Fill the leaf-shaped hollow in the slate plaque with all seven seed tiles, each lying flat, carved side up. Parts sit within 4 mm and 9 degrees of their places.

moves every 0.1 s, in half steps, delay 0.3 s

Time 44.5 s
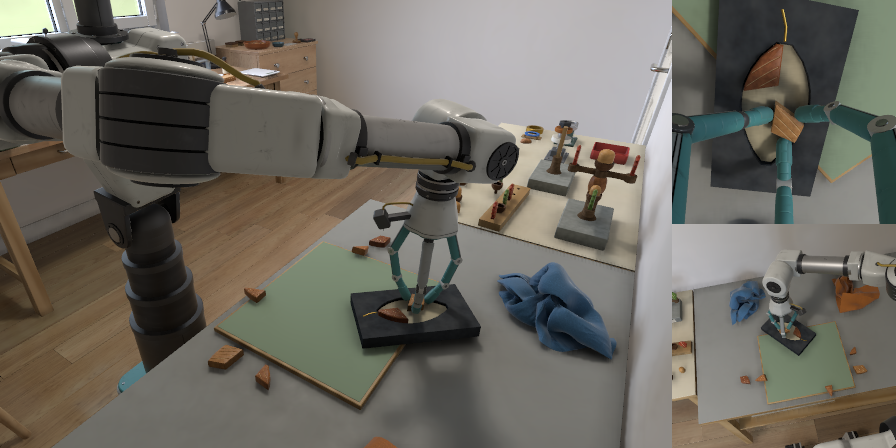C530 R534618393497600503523498597025t500482700i516509700m482510700e462526344

Rt500498500m500499500
Rm501499500
hold
hold
R500480503t500499500i501501500m499501500
R499466504499498501500
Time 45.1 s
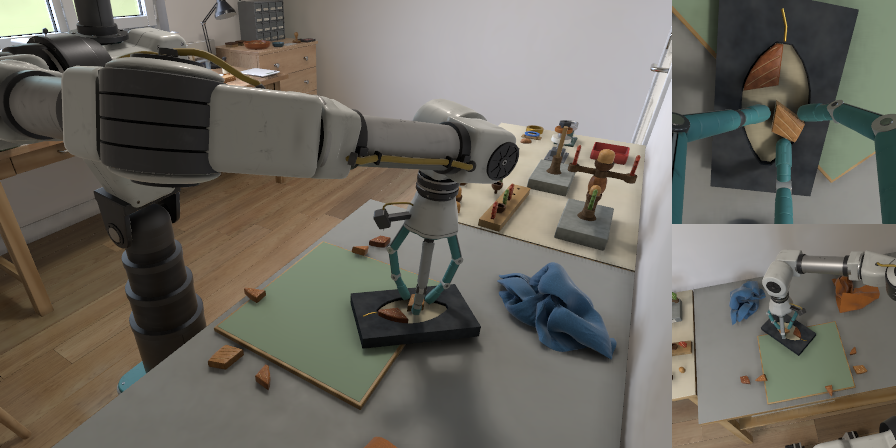C530 R534618393497600503523498597030t500478700i518511699m481510699e462526344

R496460515499488501500
R488470531497476503500
R482482553494456506500
R476488570490438507500
R473492582490426510500
R472494586489422511500
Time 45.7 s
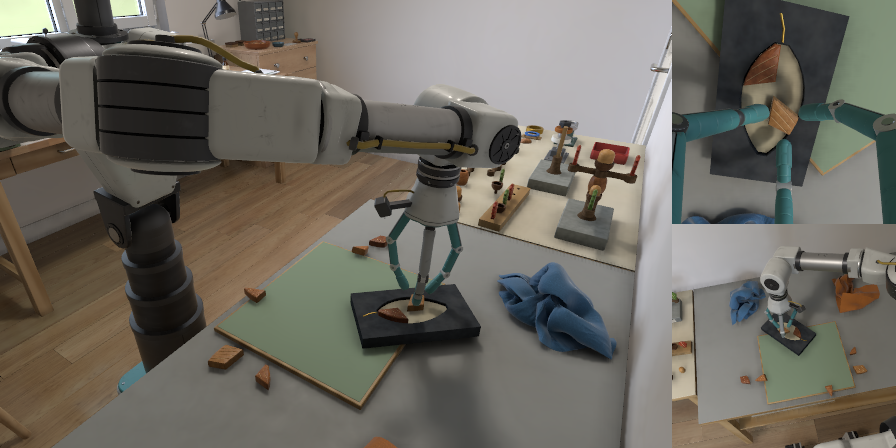C530 R533613394496600503518498598032t500478700i519511699m480511699e463524345

R472496586491422514500
R473498584491422517500
R472500583493422518500
R473502582493422518500
R473506582494422520500
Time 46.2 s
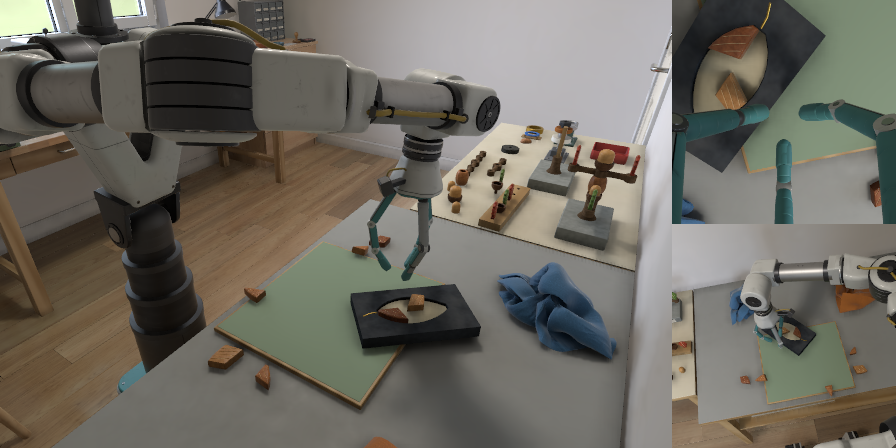C530 R528611409490599492470504595032t500477700i519511699m480511699e470522356

R473508582495424521500
R472510583497424525500
R472512583498426527500
R472516580498430527500
R473518573498436524500
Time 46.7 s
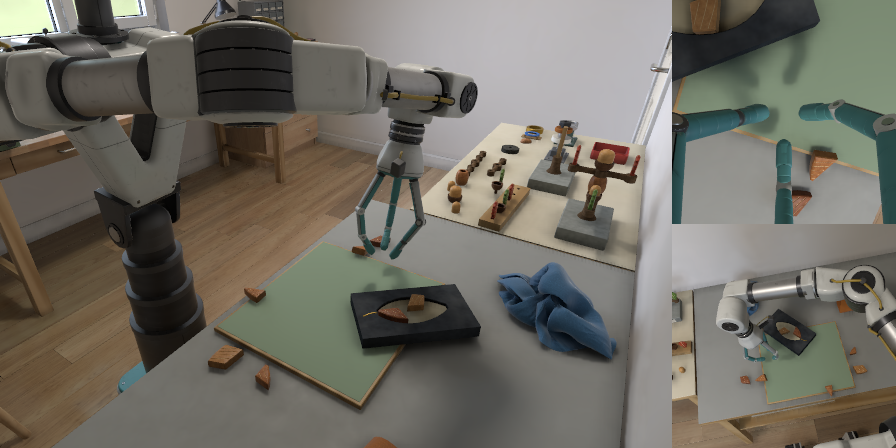C530 R522612424484597481424501565032t500477700i519511699m480511699e476523373

R479520559500448520500e513558562
R485518539500464514500e508588534
R493514521500480508500e504582516
hold
hold
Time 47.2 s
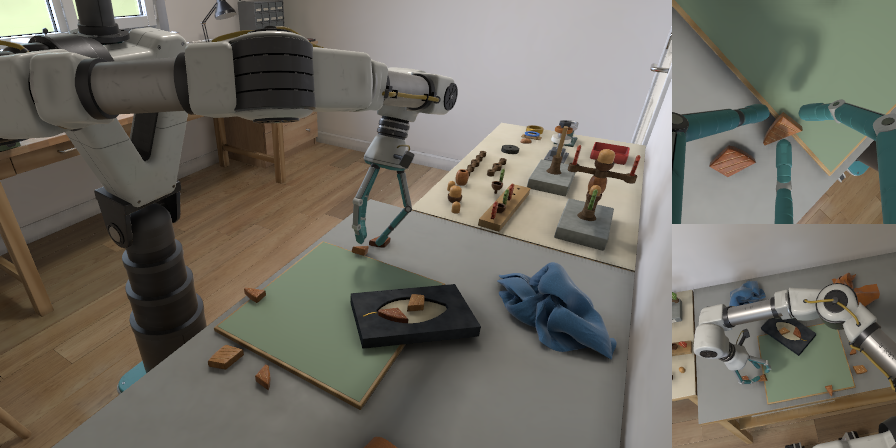C530 R517615439479593470404485522032t500477700i519511699m480511699e480528390

hold
hold
hold
hold
R497498500
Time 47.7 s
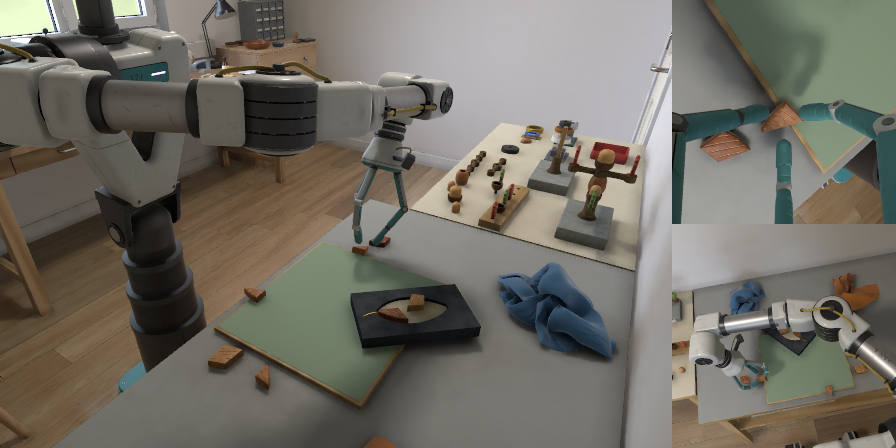C530 R516617442478592468403482513032t500477700i519511699m480511699e481538392

hold
hold
R497498500
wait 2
R496504499503498500500
R493510496504496499500
R493518493
R492520491
R493518493
R494514497
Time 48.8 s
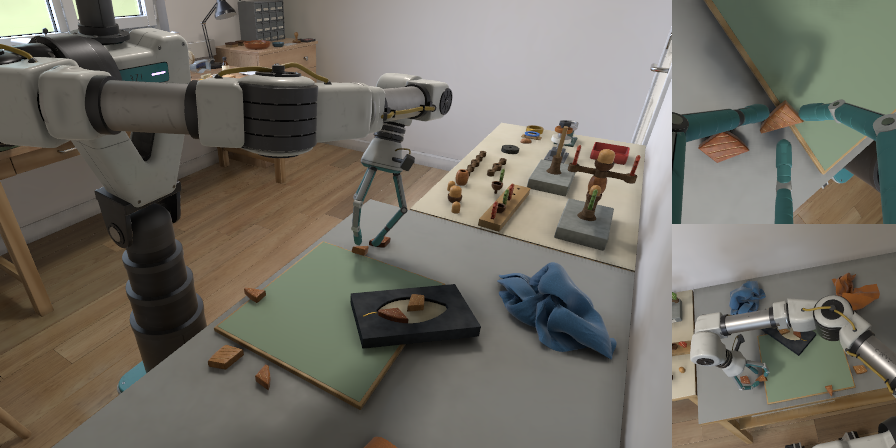C530 R516618441479593469402482512032t500477700i519511699m480511699e481538391

R496508499
hold
hold
hold
Rt500503500i498498500m502499500
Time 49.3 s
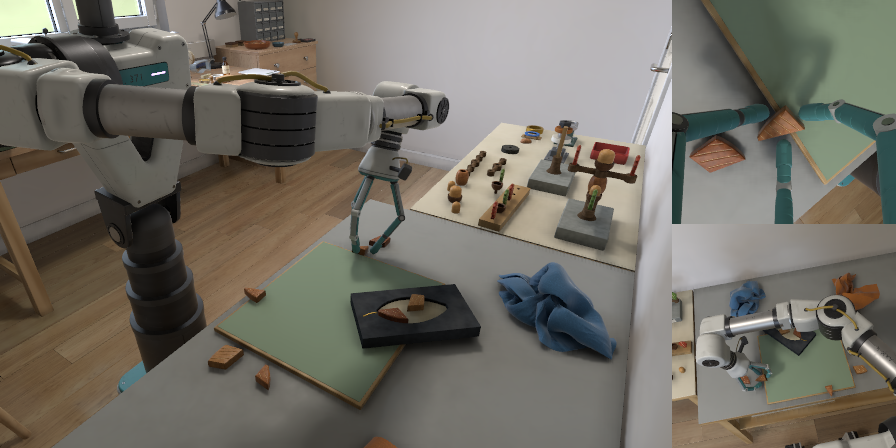C530 R515621440479593470402482511032t500477700i519511699m480511699e480540389

Rt500505500i496497500m504498500
Rt500505500
Rt500505500i496498500m504498500
Rt500505500i496498500m504498500
Rt500505500i496498500m504498500
Rt500502499i498499499m502499499
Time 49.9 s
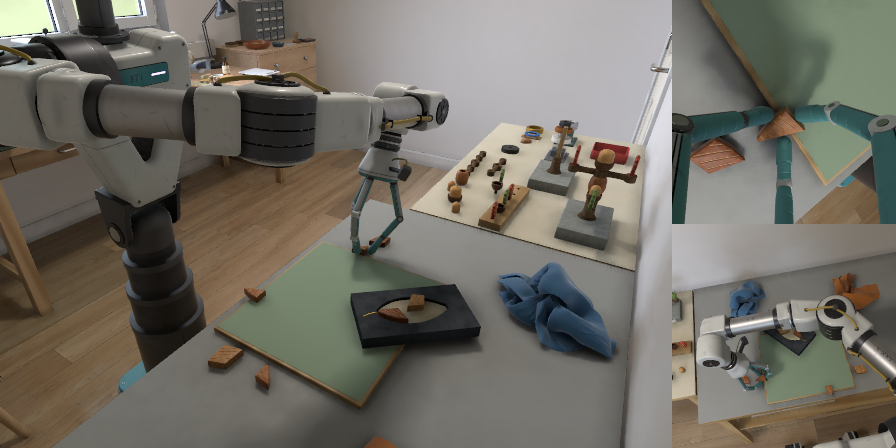C530 R514622440479593470402482512023t500482700i516509699m484509699e480540389

Rt500502499i497498499m502498499
hold
hold
R500486500
R500474497
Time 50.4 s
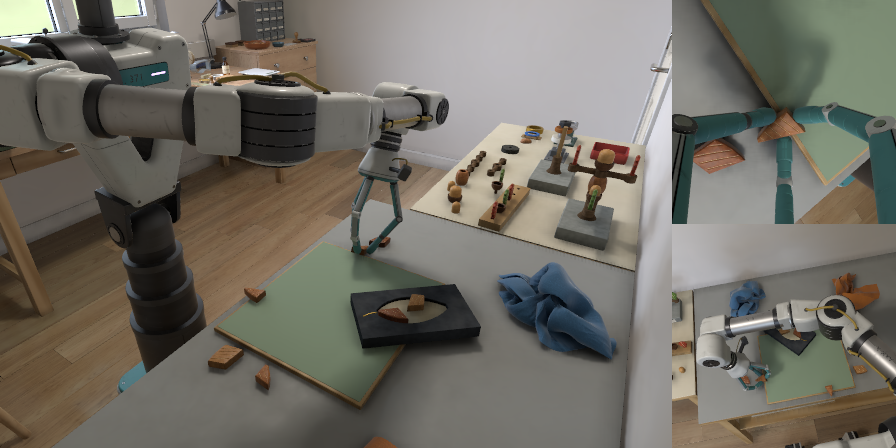C530 R515622440479593470402482512020t500485700i514508700m485509699e480540389

R503462489500504497500
R510460473502510493500
R523460444504518487500
R535462413506524483500
R545468392507530479500
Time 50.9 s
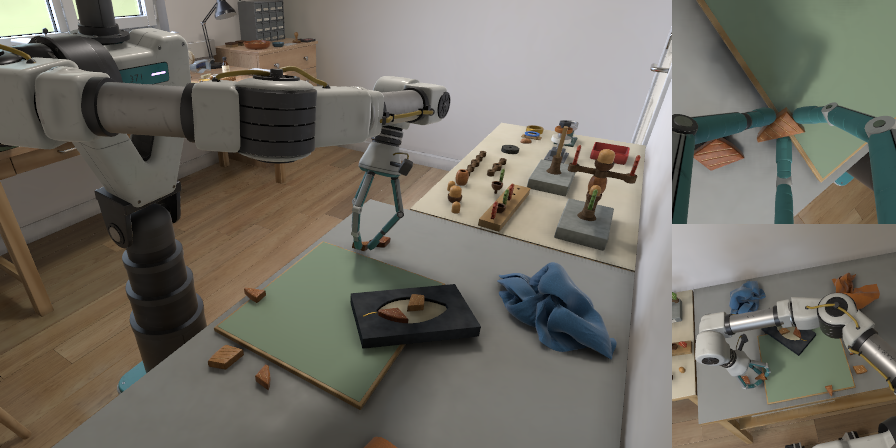C530 R515618439480593470402483512020t500485700i514508700m485509699e480539388

R550476382509534478500
R550484379509534478500
R551488378510536479500
R551494378510534479500
R553496379512534480500
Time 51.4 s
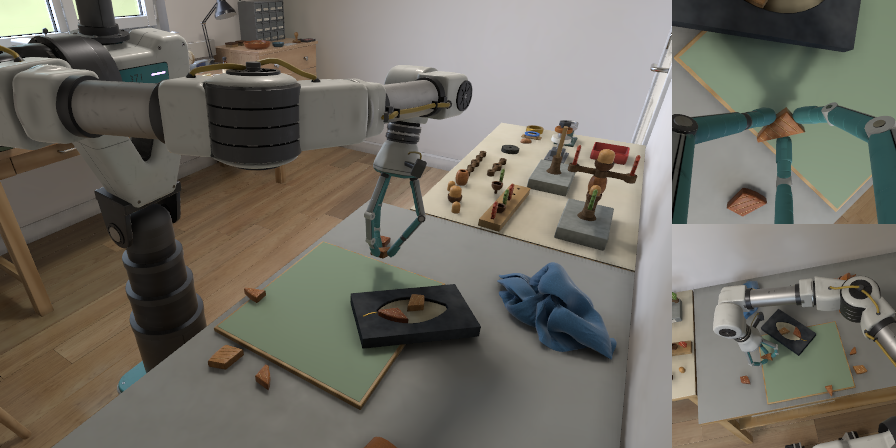C530 R524612421487597478405494530020t500485700i514508700m485509699e477534371

R548500386510532482500
R544502399509528483500
R535504421507522487500
R525504445504516490500
R513504470
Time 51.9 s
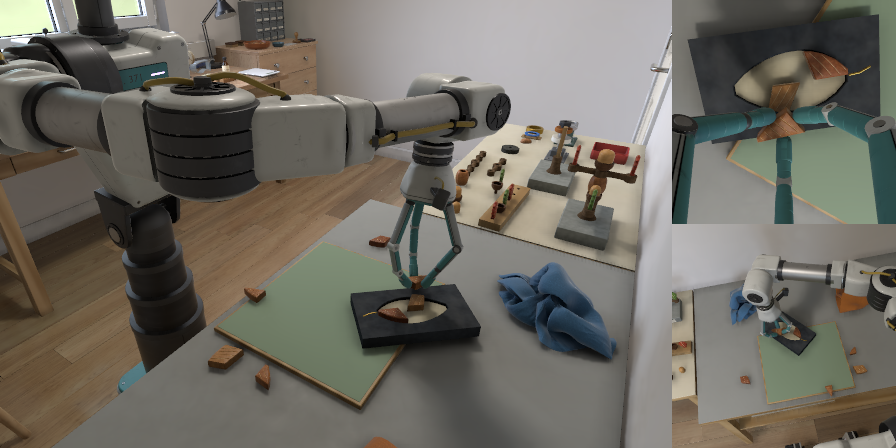C530 R535611397496599488415503552020t500485700i514508700m485509699e468533352

hold
hold
hold
hold
hold
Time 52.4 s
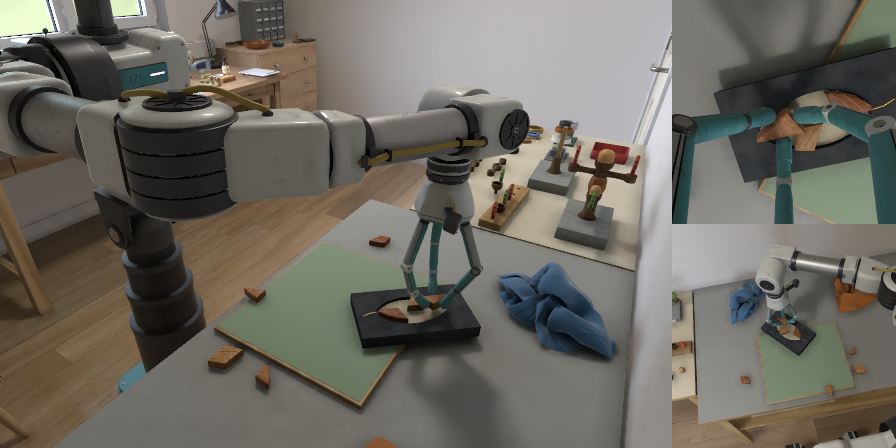C530 R540613387501600491420506560020t500485700i514508700m485509699e464535346

hold
R500496506
hold
hold
R500498503
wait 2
R499502504m503499499
R499504504500498503500
R499512504
R500518503
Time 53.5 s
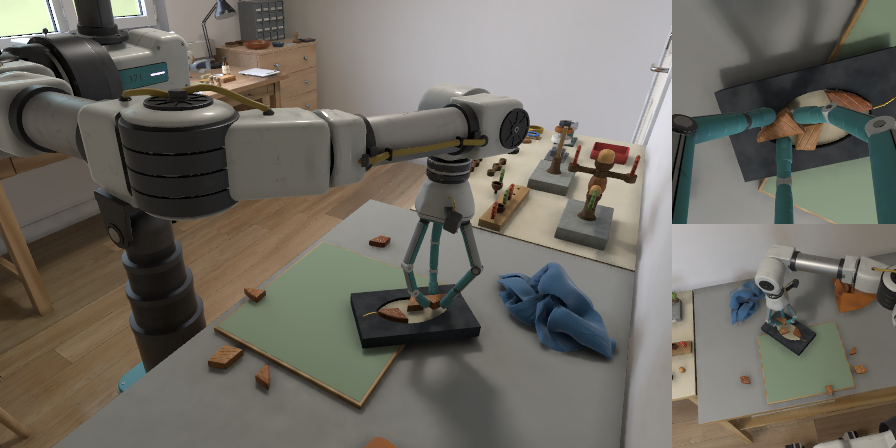C530 R540612388501600490420506560020t500485700i514508700m485509699e465535346

R500522503
R500518503
R500512503
R500506503
R499504501
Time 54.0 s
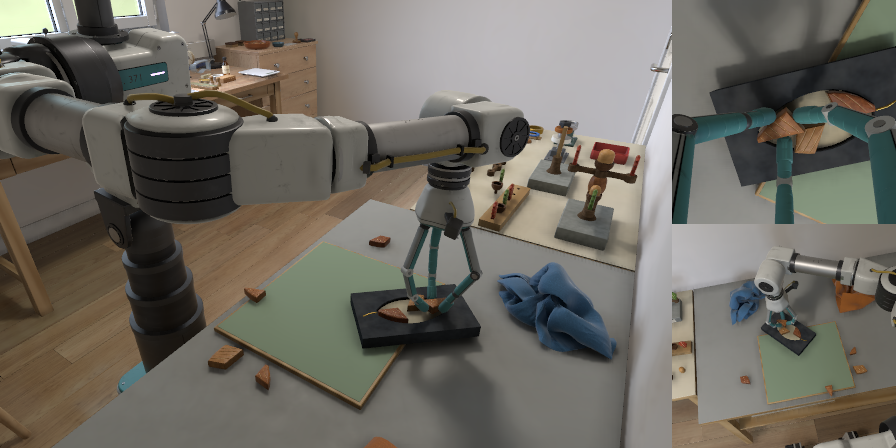C530 R540615388499600491419505559020t500485700i514508700m485509699e465536347

hold
hold
Rt500501499i498499499m502499499
Rt500501500i499500500m501500500
Rt500499500i501500500m499500500
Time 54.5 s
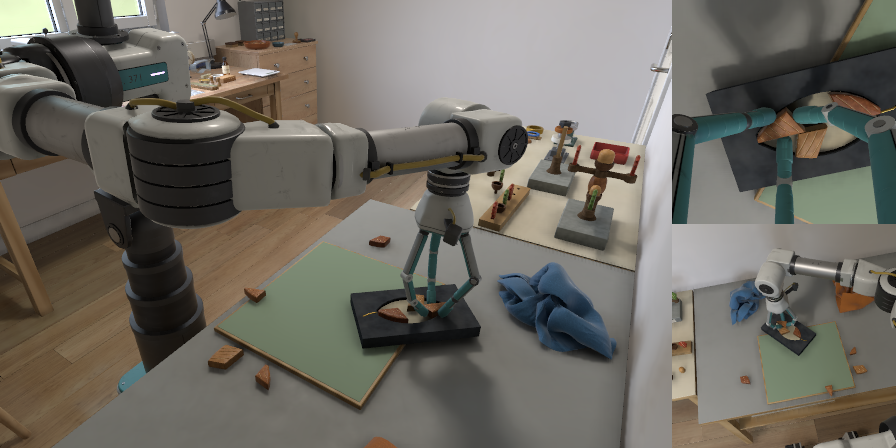C530 R540617388499600491419505559020t500485700i514508700m485509699e465537347

Rt500498500i501501500m499501500
Rt500497500i502501500m498501500
R500498503
hold
Rm501499500
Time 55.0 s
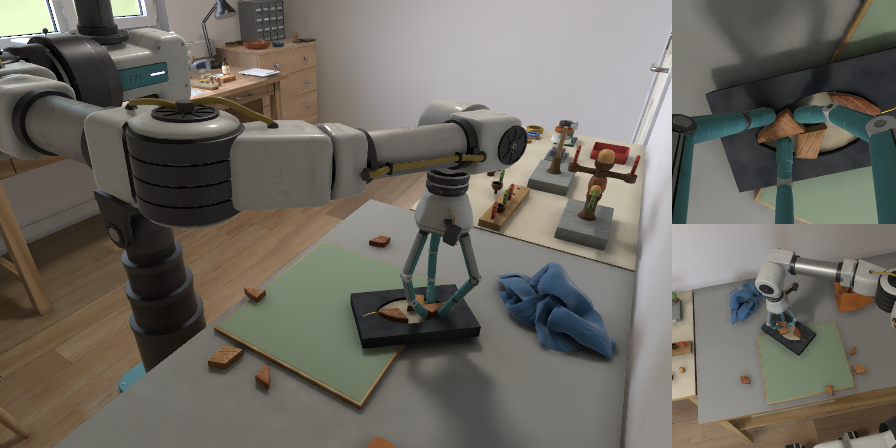C530 R540617388499600491419505559022t500484699i515509700m484510700e465537347

hold
Rt500499501
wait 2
Rt500499500
R499490501t500493500i504502500m496502500
R499474501t500486500i509505500m491505500
R489462500500498500500m491505500
R472464497500496500500t500495500
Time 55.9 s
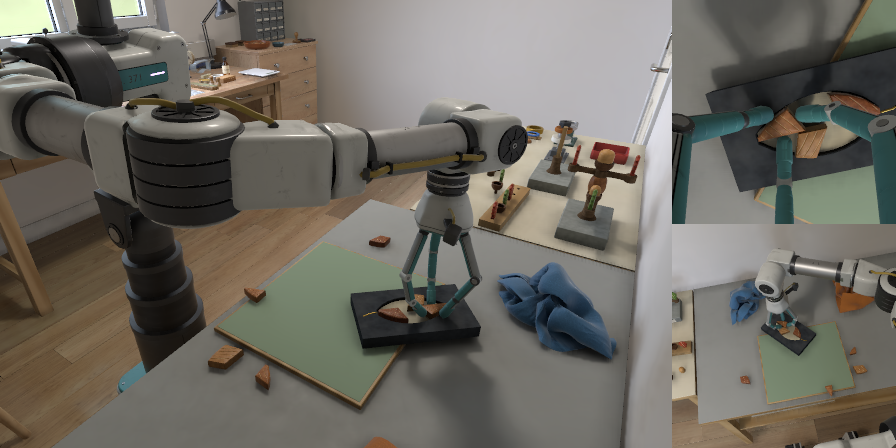C530 R540617388499600491419505559025t500482700i516510700m484510699e465537347

R441476491503492500500
R408486483503486500500t500502500
R382490476504482501500
R367492473504478501500
R363494471504478504500
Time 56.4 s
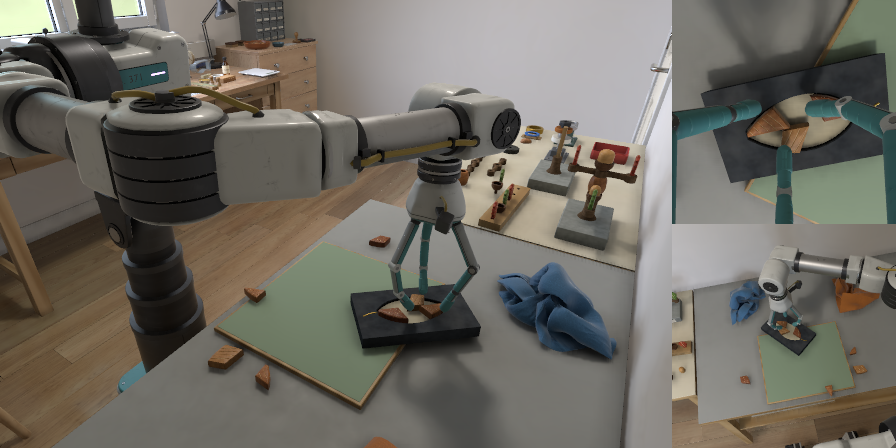C530 R534612387500600491418505557046t500470700i525515700m475515700e463535343

R363498471504476504500
R363500474504476504500
R363502474506476503500
R363504474506476503500
R365508472506476503500
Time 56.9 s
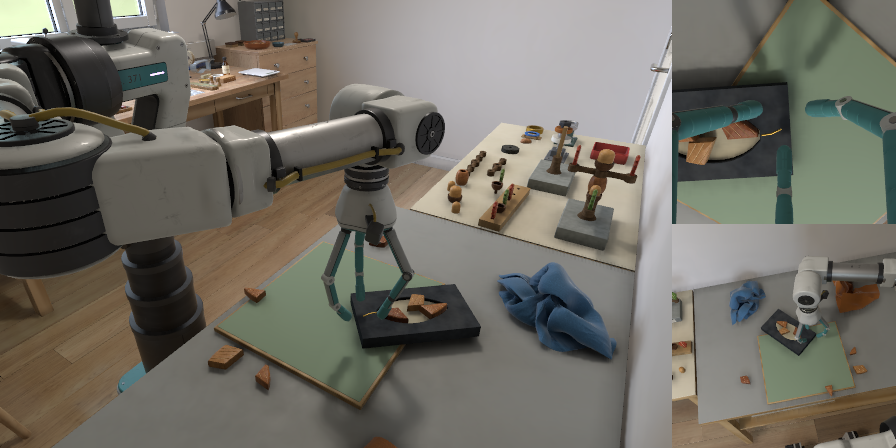C530 R508611381501600494410503543046t500471700i525515700m475515700e445534325

R365510472504476504500
R366514474503476503500
R370518475504478501500
R380524477504480501500
R401526482504484501500
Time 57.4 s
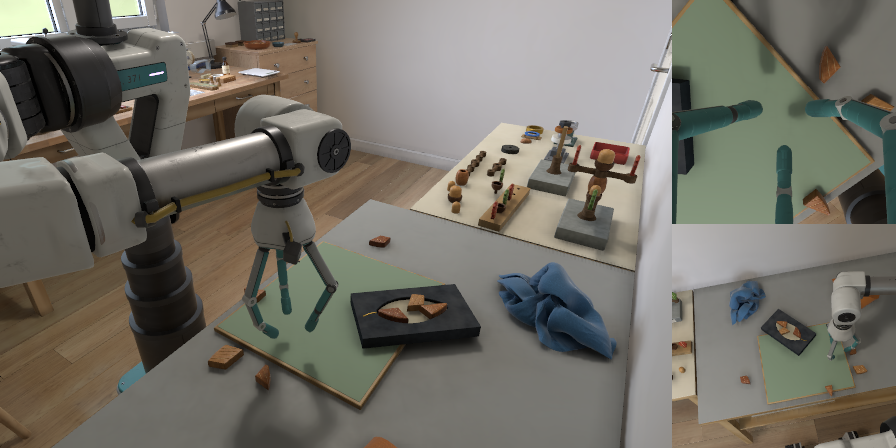C530 R480613375501600498404501527046t500471700i525515700m475515700e423536312

R427526488503488503500
R458520494501492501500
R479512498
R493504501
hold
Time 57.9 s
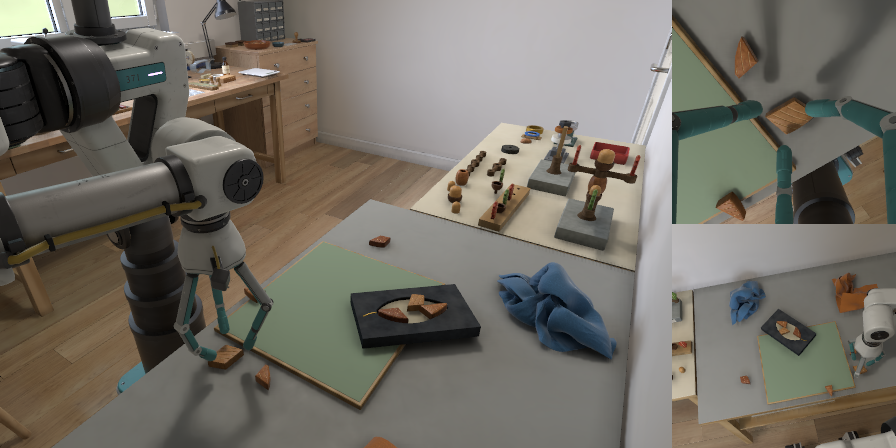C530 R459618370501600500401501515046t500471700i525515700m475515700e400539305

hold
R501504504499500501500
R503510506
R501518504
R503522503e497504500
R501520501
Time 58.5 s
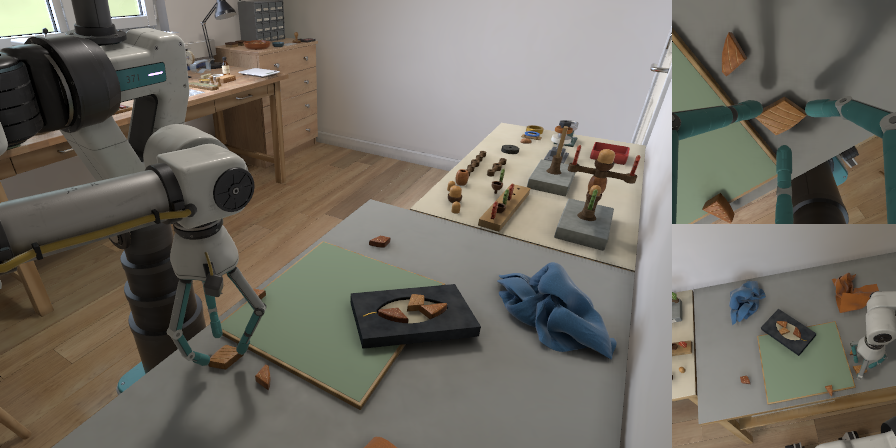C530 R457619370500600501401500514046t500471700i525515700m475515700e398540305

R500514503
R500508503
hold
hold
hold
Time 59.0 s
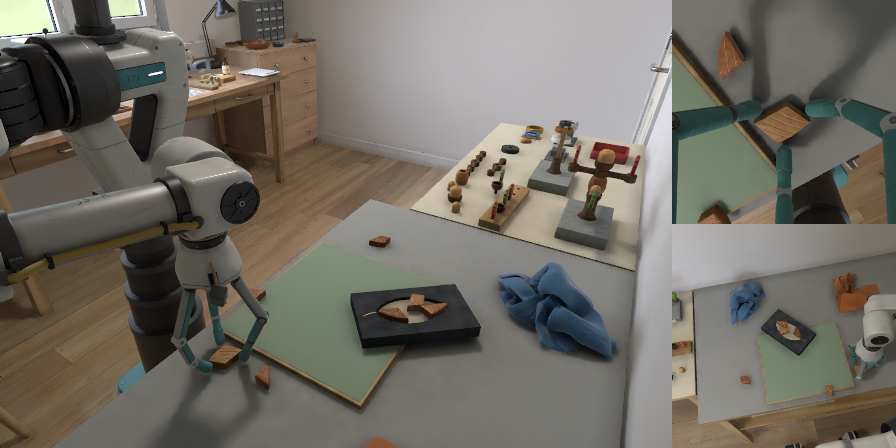C530 R458623370500600500401500514046t500471700i525515700m475515700e399541305

hold
Rt500506500i495497500m504497500
hold
Rt500506500i495497500m504497500
Rt500506500i495497500m504498500
Rt500506500i495497500m505498500
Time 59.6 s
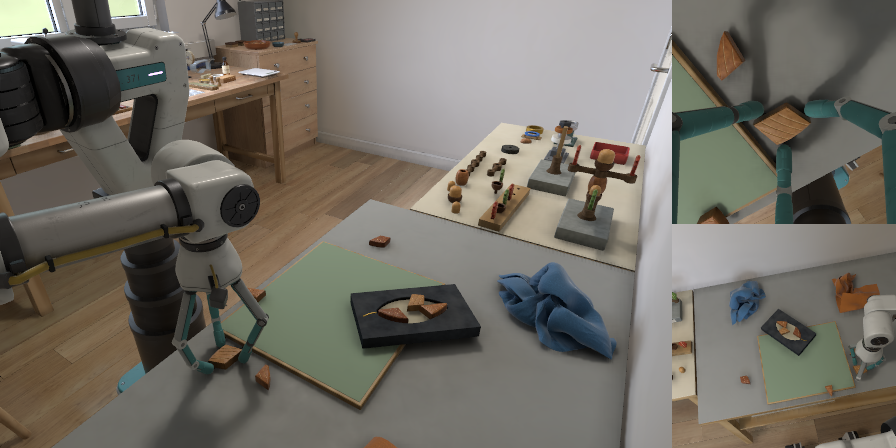C530 R457624370500600500401500514041t500474700i523513700m476514700e399541305

Rt500502499i497498499m502499499
Rt500502499i496498498m503498499
hold
Ri498499499m503497499
hold
